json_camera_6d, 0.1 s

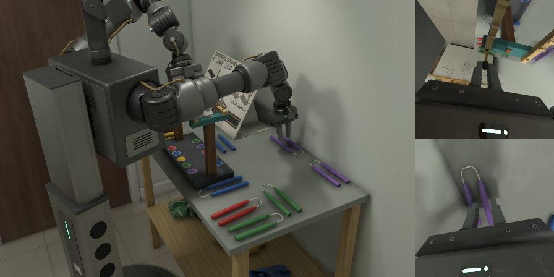R 308 -9 1731, 15 84 53, -88 35 -31, 28. L -48 -118 1414, 27 96 0, 89 -25 38, 13. Base. Camera 904, -4 -87 -48
{"right": {"position": [0.308, -0.009, 1.731], "rotation": [0.449, 0.415, -0.791, -0.881, 0.355, -0.313], "gripper": 0.028}, "left": {"position": [-0.048, -0.118, 1.414], "rotation": [-0.362, 0.102, 0.927, 0.891, -0.253, 0.376], "gripper": 0.013}, "base": [0.000, 0.000, 0.000]}

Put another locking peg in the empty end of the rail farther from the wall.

{"right": {"position": [0.308, -0.009, 1.731], "rotation": [0.449, 0.416, -0.791, -0.881, 0.355, -0.313], "gripper": 0.028}, "left": {"position": [-0.048, -0.117, 1.415], "rotation": [-0.362, 0.102, 0.927, 0.891, -0.253, 0.376], "gripper": 0.000}, "base": [0.000, 0.000, 0.000]}
